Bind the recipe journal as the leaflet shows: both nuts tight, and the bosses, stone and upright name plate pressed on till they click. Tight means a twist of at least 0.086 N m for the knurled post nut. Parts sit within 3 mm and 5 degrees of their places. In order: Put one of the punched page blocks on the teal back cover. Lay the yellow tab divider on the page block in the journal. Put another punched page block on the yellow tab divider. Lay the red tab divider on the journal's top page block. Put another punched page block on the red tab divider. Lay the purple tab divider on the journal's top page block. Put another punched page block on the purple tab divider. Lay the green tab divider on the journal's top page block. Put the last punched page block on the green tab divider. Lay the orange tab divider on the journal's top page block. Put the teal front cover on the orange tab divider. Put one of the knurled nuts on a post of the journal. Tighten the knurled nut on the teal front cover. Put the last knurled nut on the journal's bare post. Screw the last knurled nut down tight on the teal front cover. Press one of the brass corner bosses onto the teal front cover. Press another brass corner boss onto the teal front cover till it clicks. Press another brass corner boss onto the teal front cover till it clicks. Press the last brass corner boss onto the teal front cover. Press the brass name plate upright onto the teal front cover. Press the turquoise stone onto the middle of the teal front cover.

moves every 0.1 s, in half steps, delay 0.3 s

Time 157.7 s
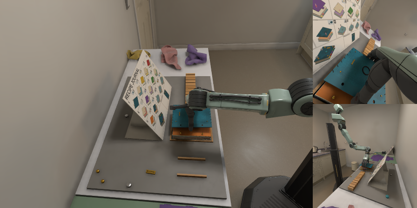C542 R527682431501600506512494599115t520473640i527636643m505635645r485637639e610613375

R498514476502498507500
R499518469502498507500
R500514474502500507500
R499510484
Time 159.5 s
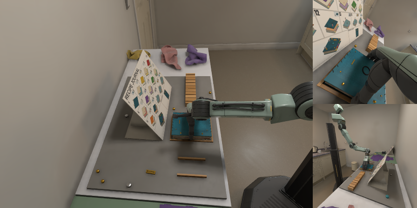C542 R526690424495600504511496599115t519473640i527636643m505636645r484636640e612615373

Rt498499499i500501498r500501498
Rt501498498m500501498r500502498
Rt502495496i500505496m500505495r500505496
Rt499491494i500507494m500508492r500508494
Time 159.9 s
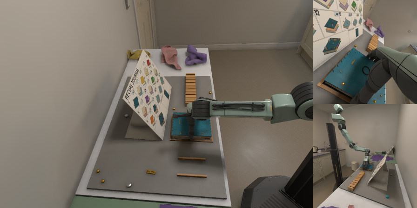C542 R526690424495600504511496599115t520472640i527638643m505637645r484638639e612615373

Rt499495497i500506494m500508493r500507494
hold
Rt500502501i500501499m500501499
hold
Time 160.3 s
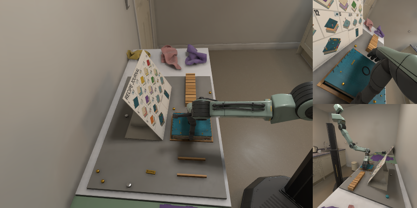C542 R526690424495600504511496599115t520465635i527644637m505643638r484644634e612615373

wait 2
R500492500
R500478500
R500462500
R500446500
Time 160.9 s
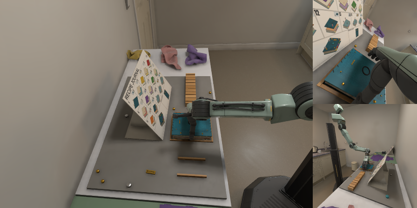C542 R526690424495600504511496599115t519466635i527646635m505646636r484647631e612615373

R500444500
R500454500
R500470500
hold
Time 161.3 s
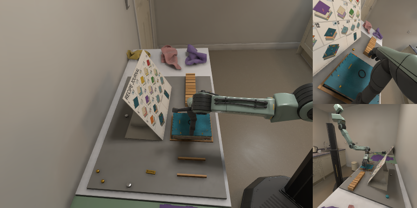C542 R526680424495600504511496599115t519466635i527646635m505646636r484647631e614616373

hold
hold
hold
Rt501500500i500499501m500499501
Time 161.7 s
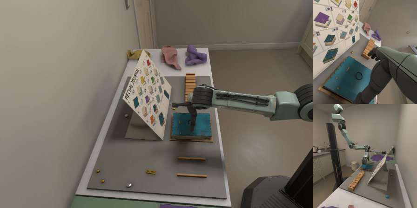C542 R526675424495600504511496599115t519466635i527646635m505646636r484647631e614616373

Rt501504504i497494505m499486504r500489504
Rt502511508i495487510m500436495r500449506
Rt499517510i493483511m502417471r501412478
Rt501517508i495484508m503429455r502418452
Rt501511505r501454445
Rt500506502m501491483r501487471
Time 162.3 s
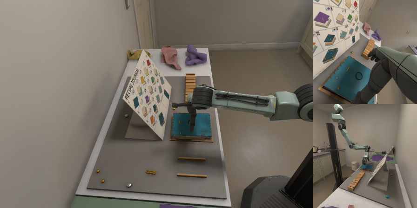C542 R526675424495600504511496599115t520470639i525641640m505624640r483630637e614616373

Rm500498492r502498492
Rm500499494r501500495
hold
Rr500500496
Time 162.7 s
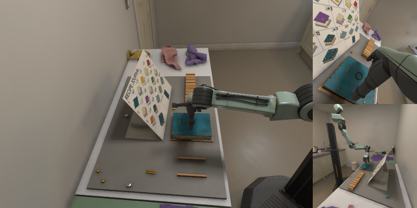C542 R526675424495600504511496599084t520486647i520625648m508554596r486549584e614616373

hold
hold
hold
B504500506
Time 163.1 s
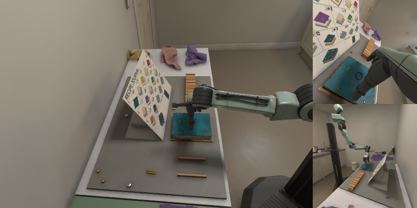C542 R526675424495600504511496599083t519487647i520625648m508553590r487548580e614616373

B511500516
B518500527
R495502494 B525501536
B532501545
B537502551
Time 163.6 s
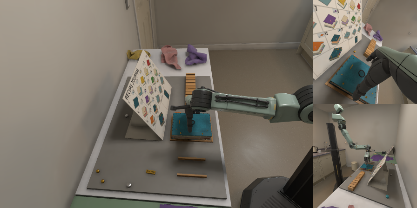C542 R523675418495600504508497600082t519487647i520625648m508553590r487548580e612616370

B539502557
R500498497 B541502559
B543502561
B542502561
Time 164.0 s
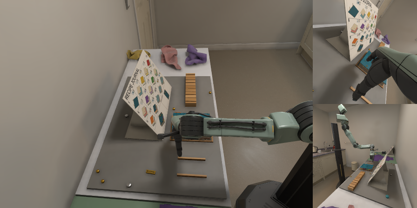C542 R505675385494600503493496600082t519487647i520625648m508553590r487548580e603616353

B540502558
B537502552
B532502545
B525501536
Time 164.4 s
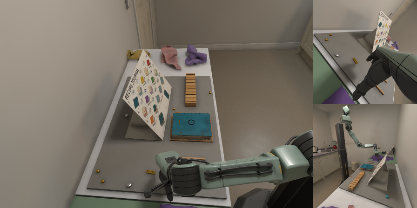C542 R492675340494600502475496597082t519487647i520625648m508553590r487548580e593616327

R502498504 B518501526
B512501517
R502500507
B501500497
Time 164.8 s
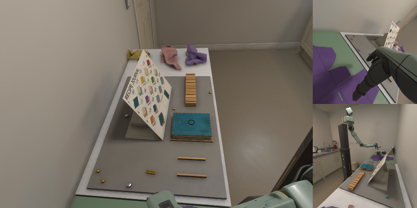C542 R487675308494600502463496593082t519487647i520625648m508553590r487548580e589616306

B500500490
B501500485
R498500499 B502500479
R498500499 B502500473
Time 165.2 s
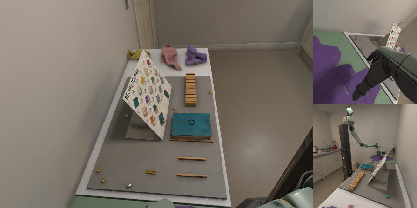C542 R487675305494600502462496592082t519487647i520625648m508553590r487548580e589616302

B502500468
R500500503 B503500463
B504500458
B504500453
